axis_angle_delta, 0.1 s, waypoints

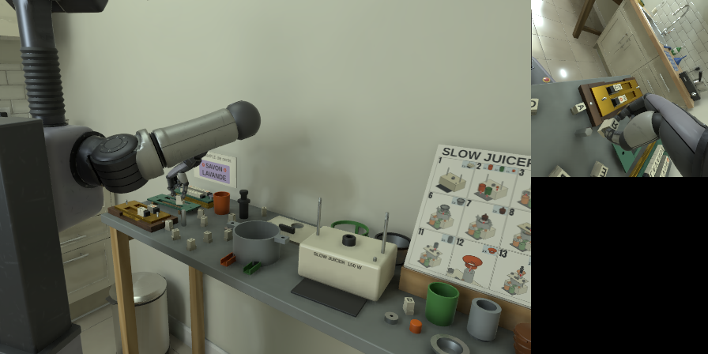R 440 -62 936, 0 -11 -99, -5 99 -11, 6, tips 13 26 104, 13 51 105, 5 38 52, -8 35 47. Base. Camera -548 -673 1331, 91 30 -28, 32 -95 2

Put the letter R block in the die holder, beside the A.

position: -0.6 3.5 -0.1; rotation: -0.03 0.00 1.00 14.4; gripper: 0.0; thumb: 0.1 1.2 -0.3; index: 0.2 -1.1 -0.4; middle: 0.0 0.0 0.0; ring: 0.0 -0.1 0.1
base: 0.0 0.0 0.0
